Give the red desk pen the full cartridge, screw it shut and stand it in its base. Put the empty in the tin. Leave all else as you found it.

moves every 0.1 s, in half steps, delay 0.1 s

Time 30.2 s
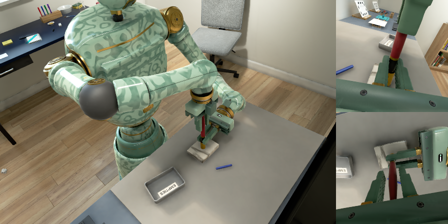C544 R516646387500600500569500572027e454578351 L513664385432517428427500569013e532663493

R500500500500544500500
R500500500500588500500
R500500500500608500500
R500498500500610500500
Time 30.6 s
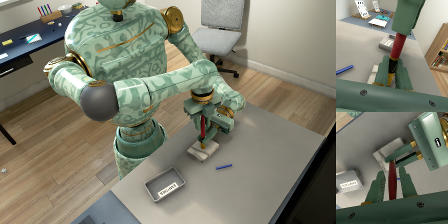C544 R516647387500600500593500537027e454579351 L513664385432517428427500569013e532663493

R498498501500610500500
R500500500500612500500
R500500500500610500500
R500500500498612501500
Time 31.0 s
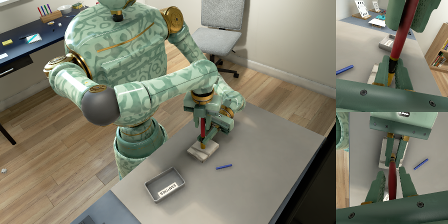C544 R516646387500600501590500457027e454581350 L513664385432517428427500569013e532663493

R498500501498612501500
R498498501500610500500
R500498500499610498500e498526494
R500500500498610501500
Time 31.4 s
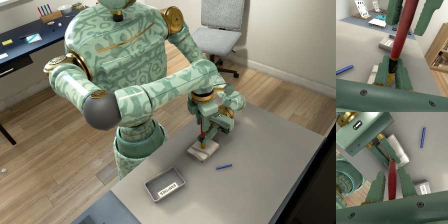C544 R516646387500600500530500404027e454585349 L513664385432517428427500569013e532663493

R499500502500610500500
R499498502500612500500
R500500500500612500500
R500500500498610501500
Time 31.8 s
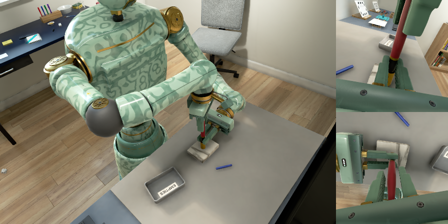C544 R516646387500600501450501413027e454590348 L513664385432517428427500569013e532663493

R498500501498612501500
R499500502500610500500
R501500502500610500500
R500500500500610500500
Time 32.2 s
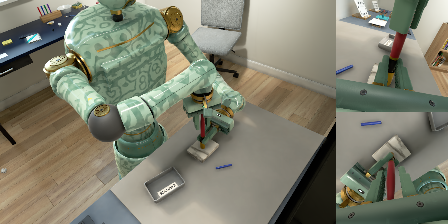C544 R516646387500600500402500478027e454594348 L513664385432517428427500569013e532663493

R500500500500610500500e503532503
R500498500498610501500
R501498502498610501500
R498500501500604500500
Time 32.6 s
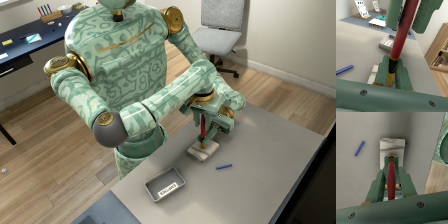C544 R516646387500600500417500556027e455601349 L513664385432517428427500569013e532663494

R498500501500566500500
R498500501500524500500
hold
R500500500500500500483
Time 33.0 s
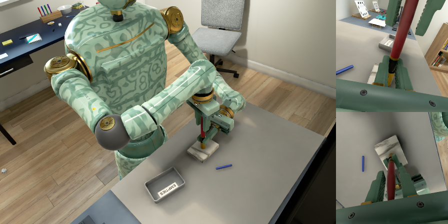C544 R516647387500600500446500584027e455604349 L513664385432517428427500569013e532663493

R500498500
hold
hold
R498498501500492500495
R498498501500454500500
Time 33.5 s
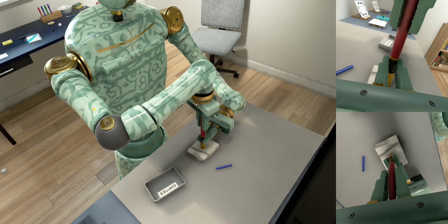C544 R516647387500600500446500584014e455604349 L513664385432517428427500569013e532663494

R498498501500412500500
R499498502500392500500
R499498502500388500500
R498498501500388500500e499476498
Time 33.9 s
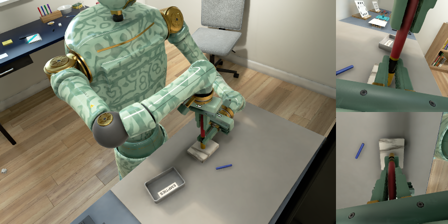C544 R516646387500600500411500545014e455600348 L513664385432517428427501569013e532663494

R498498501500390500500
R500498500500390500500
R500498500500390500500
R499498502500390500500
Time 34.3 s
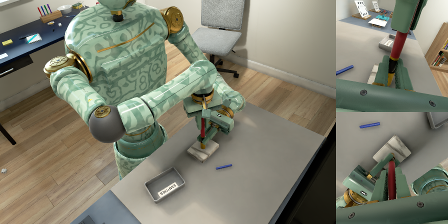C544 R516646387500600501406500465014e454594348 L513664385432518428427501569013e532663494

R499498502499388498500
R498498501499388498500
R498498501500390500500
R500498500500388500500
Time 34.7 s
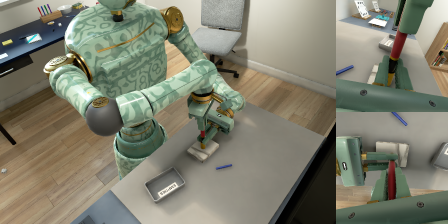C544 R516646387500600500462500407014e454589348 L513664385432518428427501569013e532663494

R500498500500388500500e498488501
R498498501502388499500
R498498501502390499500
R499498502502390499500
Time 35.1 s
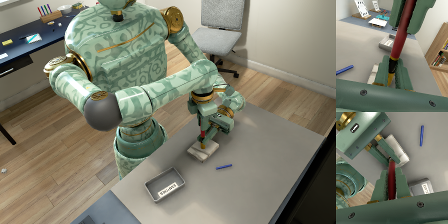C544 R516646387500600500543500410014e454585349 L513664385432518429427500569013e532663493

R499498502500390500500
R498498501500388500500
R498498501502388499500
R500498500500390500500
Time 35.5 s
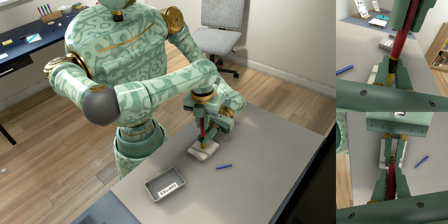C544 R516646387500600500595500470014e454581350 L513664385432518429427501569013e532663493

R500498500500390500500
R500498500500388500500
R498498501500396500500
R498498501500434500500
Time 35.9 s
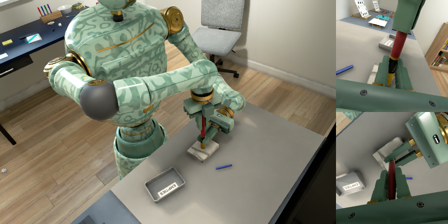C544 R516646387500600500587500550014e454578351 L513664385432518428427500569013e532663493

hold
hold
hold
R500498500500500500513
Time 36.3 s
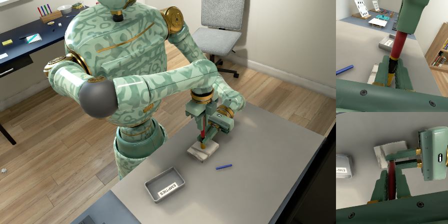C544 R516646387500600500569500573014e454577351 L513664385432518429427500569013e532663493

hold
hold
hold
R498500501500524500500
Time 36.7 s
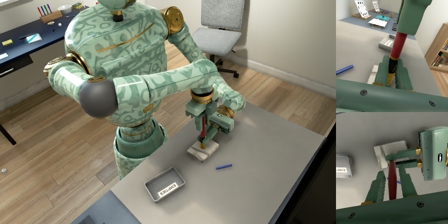C544 R516646387500600500569500573027e454577351 L513664385432517428427500569013e532663493

R498500501500568500500
R501500502500600500500
R501500502500610500500e501518496
R498500501500610500500
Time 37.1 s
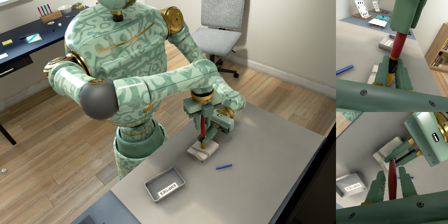C544 R516646387500600500596500528027e454578351 L513664385432517428427500569013e532663493

R500498500500612500500
R500498500500612500500
R500500500500610500500
R498500501500612500500
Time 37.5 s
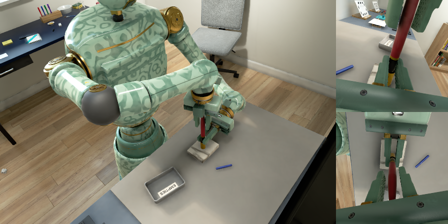C544 R516646387500600500586500448027e454581350 L513664385432517428427500569013e532663493

R498500501498612501500
R500500500498610501500e501522498
R501498502500612500500
R500500500500612500500
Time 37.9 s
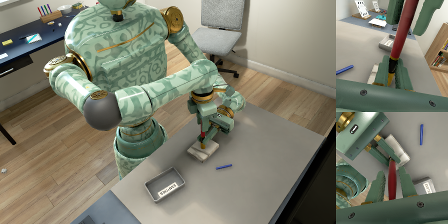C544 R516646387500600500520500402027e454585349 L513664385432517428427500569013e532663493

R498500501498612501500
R500498500498610501500
R501500502500610500500
R500500500500610500500
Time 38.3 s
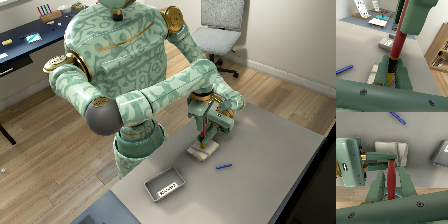C544 R516646387500600500442500419027e454589349 L513664385432517428427500569013e532663493

R498500501498612501500e499530498
R498498501498612501500
R499500502500610500500
R501500502500610500500
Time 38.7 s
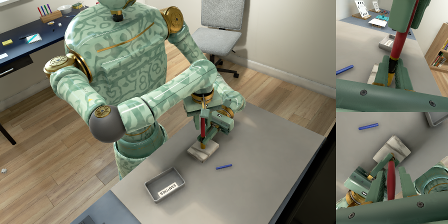C544 R516646387500600500401500489027e455595348 L513664385432517428427500569013e532663493

R500500500498610501500
R498500501498610501500
R498498501500612500500
R500498500500586500500
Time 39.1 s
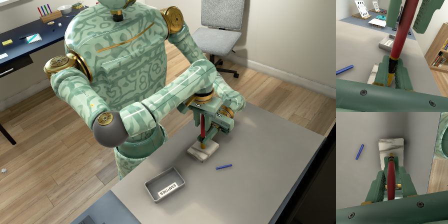C544 R516646387500600500424500565027e455600349 L513664385432517428427500569013e532663493

R500500500500542500500
hold
R498500501500502500500
R498500501500500500483
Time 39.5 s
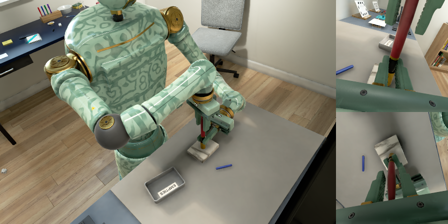C544 R516646387500600500446500584027e455603349 L513664385432517428427500569013e532663493

hold
hold
hold
R499500502500474500500
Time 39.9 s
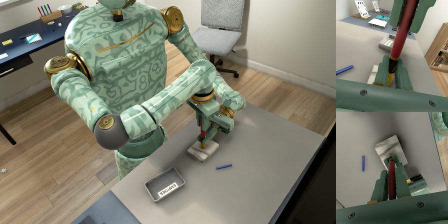C544 R516646387500600500446500584014e455603349 L513664385432517428427500569013e532663494

R499500502500432500495
R501500502500400500500
R501500502501390502500
R498500501500388500500e499478498
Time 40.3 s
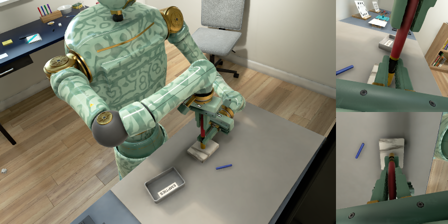C544 R516646387500600500411500545014e455600349 L513664385432517428427501569013e532663494

R498500501500390500500
R498500501500390500500
R499500502500388500500
R499500502500388500500
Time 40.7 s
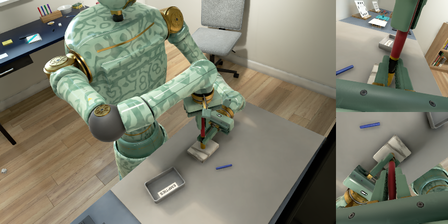C544 R516646387500600500406500465014e455594348 L513664385432517428427501569013e532663494

R498500501500390500500
R498500501500388500500
R498500501500388500500
R498498501500390500500
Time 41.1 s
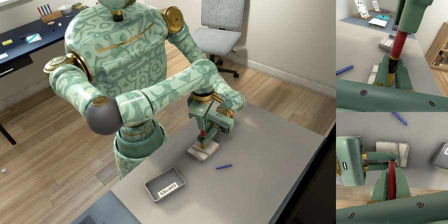C544 R516646387500600500462500407014e454589349 L513664385432518429427501569013e532663494

R498498501500388500500
R498498501502388499500
R498498501502388499500e498490501
R498498501502390499500
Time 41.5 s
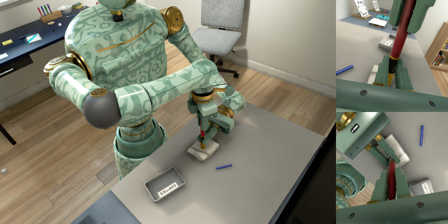C544 R516646387500600500543500410014e455584349 L513664385432518429427501569013e532663493

R498498501502390499500
R501498502500388500500
R501498502500390500500
R498498501502388499500
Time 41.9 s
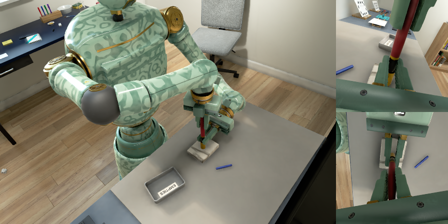C544 R516646387500600500595500470014e454581350 L513664385432518429427500569013e532663493

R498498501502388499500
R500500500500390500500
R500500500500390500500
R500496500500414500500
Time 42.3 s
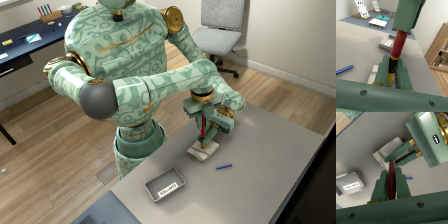C544 R516646387500600500587500550014e454578351 L513664385432517428427500569013e532663493

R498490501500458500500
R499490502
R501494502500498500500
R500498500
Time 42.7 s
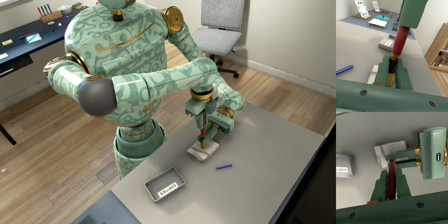C544 R516645387500600500569500573015e454576351 L513664385432517428427500569013e532663493

hold
hold
R500488500
R500474500
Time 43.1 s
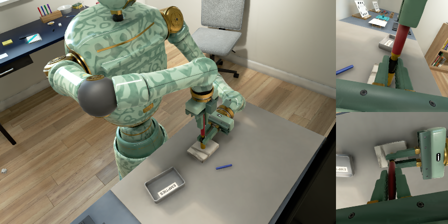C544 R516644387500600500568500573014e454576351 L513664385432517428427500569013e532663493

R500452500
R502440499500504500500
R513444495501518502500
R529460486501536502500
